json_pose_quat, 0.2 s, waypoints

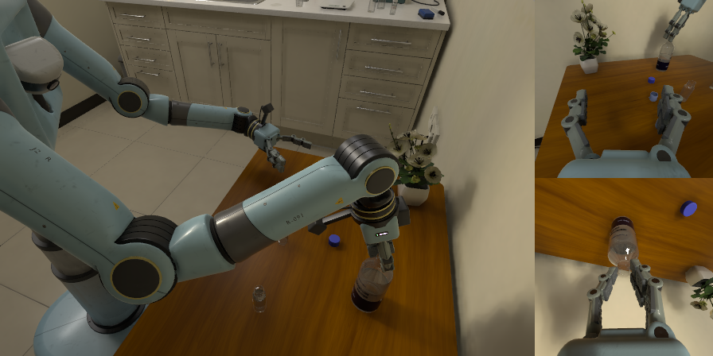R 600 -482 150, 31 -13 -94, 40 92 1, 22. L 638 -92 104, 41 -90 -13, -91 -42 0, 104. Camera 281 -690 617, 30 70 -65, 91 -40 -1
{"right": {"position": [0.600, -0.482, 0.150], "rotation": [0.170, 0.200, 0.964, -0.032], "gripper": 0.022}, "left": {"position": [0.638, -0.092, 0.104], "rotation": [0.355, 0.635, -0.406, 0.554], "gripper": 0.104}}

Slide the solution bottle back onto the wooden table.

{"right": {"position": [0.600, -0.481, 0.146], "rotation": [0.169, 0.199, 0.965, -0.032], "gripper": 0.000}, "left": {"position": [0.638, -0.091, 0.103], "rotation": [0.355, 0.636, -0.406, 0.553]}}
